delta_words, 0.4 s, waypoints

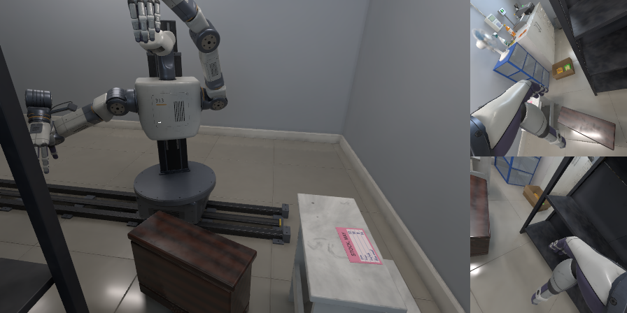R -629 399 791, 0 100 0, 29 0 -96, 96, tips 15 -12 123, 21 106 124, 4 106 125, -13 107 122, -28 104 102. L -253 -1 759, 0 100 0, -29 0 96, 96, tips 15 12 123, 21 -106 124, 4 -106 125, -13 -107 122, -28 -104 102. Base. Camera 983, 1 42 91, 100 -2 0

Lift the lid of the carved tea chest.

R right 0 tipaway 0 L right 0 tipaway 0 B532566374
